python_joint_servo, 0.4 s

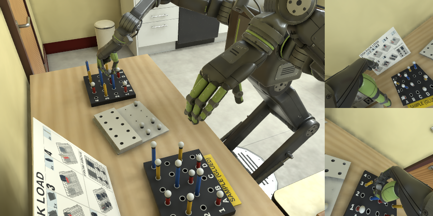R joints 105 47 -112 95 -114 60 -113, 586 -248 132, -1 0 -100, 99 -16 -1, 5, tips 15 35 124, 24 55 125, 7 56 125, -10 42 57, -22 41 52. L joints 104 67 -64 97 -98 96 -152, 477 370 360, 0 0 -100, -100 0 0, 96, tips 15 12 123, 21 -106 124, 4 -106 125, -13 -107 122, -28 -104 102. Torso joints 373. Base. Camera 737 717 678, -30 -73 -61, -93 38 0
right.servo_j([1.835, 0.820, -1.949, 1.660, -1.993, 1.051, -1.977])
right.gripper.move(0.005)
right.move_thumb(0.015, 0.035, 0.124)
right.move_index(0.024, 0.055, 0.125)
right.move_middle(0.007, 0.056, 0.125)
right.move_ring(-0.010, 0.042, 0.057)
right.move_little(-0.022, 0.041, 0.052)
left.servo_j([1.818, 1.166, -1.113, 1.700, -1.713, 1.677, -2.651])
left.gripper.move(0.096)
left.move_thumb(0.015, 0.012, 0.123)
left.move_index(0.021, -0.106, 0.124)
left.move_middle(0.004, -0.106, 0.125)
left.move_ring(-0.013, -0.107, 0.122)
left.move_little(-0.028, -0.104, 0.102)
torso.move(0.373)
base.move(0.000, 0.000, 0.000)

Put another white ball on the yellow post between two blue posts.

right.servo_j([1.831, 0.857, -1.905, 1.369, -1.819, 0.979, -2.351])
right.gripper.move(0.000)
right.move_thumb(0.015, 0.041, 0.122)
right.move_index(0.023, 0.051, 0.124)
right.move_middle(0.006, 0.053, 0.124)
right.move_ring(-0.011, 0.043, 0.056)
right.move_little(-0.022, 0.041, 0.051)
